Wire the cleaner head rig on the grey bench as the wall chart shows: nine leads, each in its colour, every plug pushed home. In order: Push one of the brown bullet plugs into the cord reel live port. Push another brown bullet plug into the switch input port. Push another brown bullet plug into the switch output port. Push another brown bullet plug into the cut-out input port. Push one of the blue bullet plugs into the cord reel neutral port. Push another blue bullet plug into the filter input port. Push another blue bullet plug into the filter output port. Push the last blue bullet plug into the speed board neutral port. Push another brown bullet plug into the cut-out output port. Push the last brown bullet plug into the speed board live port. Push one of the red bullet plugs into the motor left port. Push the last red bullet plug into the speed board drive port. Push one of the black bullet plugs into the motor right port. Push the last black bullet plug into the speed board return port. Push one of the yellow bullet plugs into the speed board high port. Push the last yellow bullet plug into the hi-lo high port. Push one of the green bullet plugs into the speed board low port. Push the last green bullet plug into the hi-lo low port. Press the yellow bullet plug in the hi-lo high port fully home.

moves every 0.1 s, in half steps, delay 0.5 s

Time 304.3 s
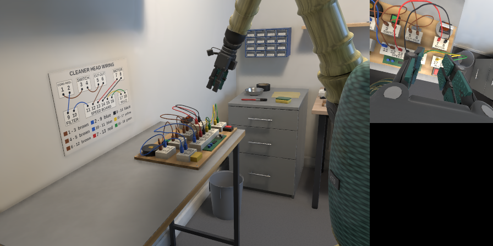C519 R526568575463591520546500589040e567456461

hold
hold
hold
hold
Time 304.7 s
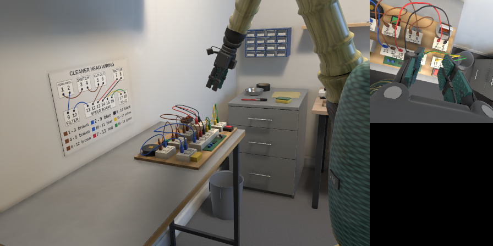C519 R526568575463591519546500589040e567456461

hold
hold
hold
hold
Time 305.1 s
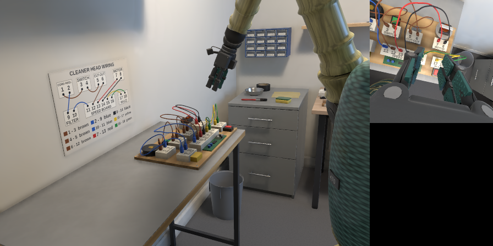C519 R526568575463591519545500589040e567456461

hold
hold
hold
hold
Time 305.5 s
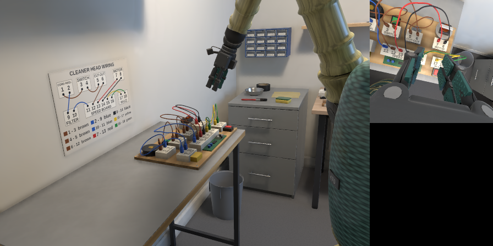C519 R526568575463591519545500589040e567456461

done
